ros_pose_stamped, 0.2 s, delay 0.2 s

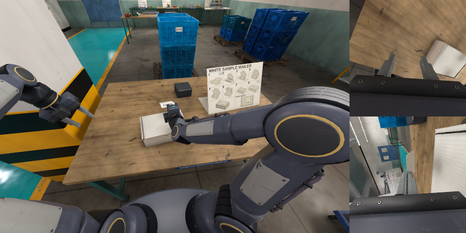R 506 -40 179, 96 14 -24, -24 -3 -97, 0. L 436 337 212, 16 -26 -95, 46 -83 31, 55. Base. Camera 51 -10 592, 68 -9 -73, -13 -99 0
right_pose: {position: {x: 0.5060, y: -0.0402, z: 0.1790}, orientation: {x: -0.595, y: 0.516, z: -0.401, w: 0.468}}
right_gripper: {position: 0.0000}
left_pose: {position: {x: 0.4356, y: 0.3368, z: 0.2121}, orientation: {x: 0.956, y: 0.249, z: 0.048, w: 0.148}}
left_gripper: {position: 0.0547}
base: {forward: 0.0000, left: 0.0000, turn_left: 0.000}

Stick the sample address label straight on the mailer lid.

right_pose: {position: {x: 0.4472, y: -0.0073, z: 0.1775}, orientation: {x: -0.602, y: 0.516, z: -0.395, w: 0.464}}
right_gripper: {position: 0.0003}
left_pose: {position: {x: 0.4356, y: 0.3370, z: 0.2120}, orientation: {x: 0.956, y: 0.249, z: 0.048, w: 0.148}}
base: {forward: 0.0001, left: -0.0001, turn_left: 0.000}
